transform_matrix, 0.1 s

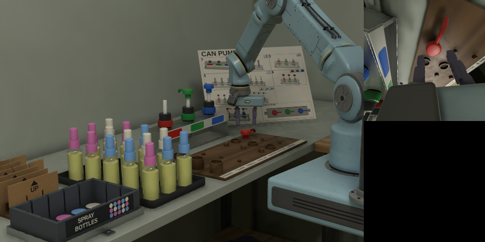R 610 -232 846, 1 0 -100, -82 -57 0, 41. Base. Camera -595 1309 1298, 67 -71 -22, -73 -69 -2
matrix: 0.572 -0.820 0.007 0.610 -0.820 -0.572 -0.002 -0.232 0.006 -0.005 -1.000 0.846; gripper: 0.041
base: 0.000 0.000 0.000

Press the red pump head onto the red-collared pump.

matrix: 0.573 -0.819 0.005 0.609 -0.819 -0.573 -0.002 -0.231 0.005 -0.004 -1.000 0.823
